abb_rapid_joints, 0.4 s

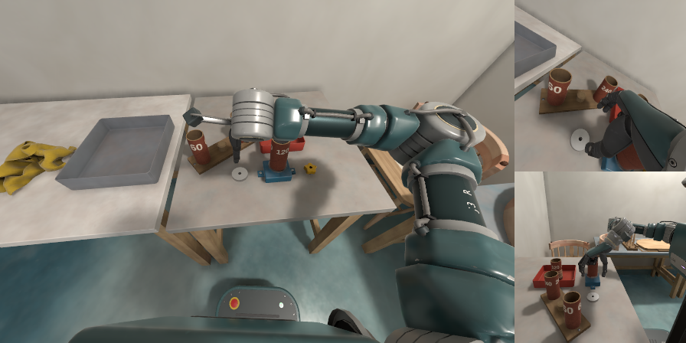R joints 90 27 -83 120 53 -87 90, 487 73 135, 6 17 -98, 99 9 7, 70, tips 15 4 124, 24 89 126, 6 89 125, -10 41 66, -21 39 60. Torso joints 555. Base. Camera 128 0 489, 61 2 -79, 3 -100 0
MoveAbsJ [90.5,26.8,-82.5,120.5,53.2,-86.5,90.2], vmax, fine, tool0;
g_MoveTo 69.9;
Set_thumb [15.2,4.3,124.4];
Set_index [24.3,89.1,125.6];
Set_middle [6.4,89.4,125.4];
Set_ring [-9.8,40.7,66.3];
Set_little [-21.5,38.9,59.6];
Set_torso [554.7];
Set_base [0.0,0.0,0.0];

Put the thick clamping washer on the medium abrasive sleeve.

MoveAbsJ [86.0,26.7,-88.3,117.2,51.0,-78.5,74.8], vmax, fine, tool0;
g_MoveTo 70.1;
Set_thumb [15.2,4.6,124.5];
Set_index [24.3,89.2,125.6];
Set_middle [6.3,89.6,125.4];
Set_ring [-9.9,40.7,66.4];
Set_little [-21.2,38.8,59.6];
Set_base [-0.1,0.0,0.0];
